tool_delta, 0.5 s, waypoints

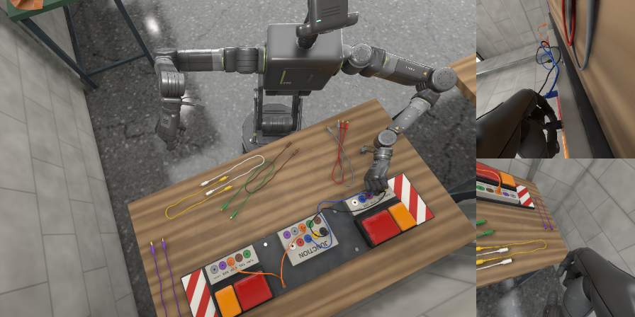R -249 740 317, 1 100 0, -42 0 -91, 15, tips 17 26 106, 17 68 108, 6 43 74, -10 40 67, -22 39 60. L 540 895 134, 35 33 -88, 88 20 43, 0, tips 10 -37 105, 18 -57 108, 7 -46 62, -10 -43 55, -22 -42 50. Base. Camera 1781, -3 95 31, 100 4 0

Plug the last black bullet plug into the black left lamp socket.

R502501500500500500499t500500500i500500499m500500499r500500500l501500499 L496500499494495518501t511474480i507528477m500500500r500500500l501501500 B500500500
